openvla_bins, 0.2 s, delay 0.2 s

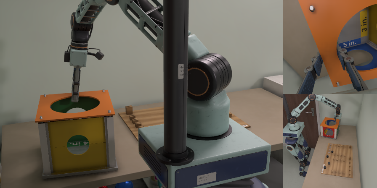R -257 2 1452, -13 95 29, 18 31 -93, 42. Base. Camera 696, -2 -94 -33

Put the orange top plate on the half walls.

127 131 129 128 128 128 59 128 128 128
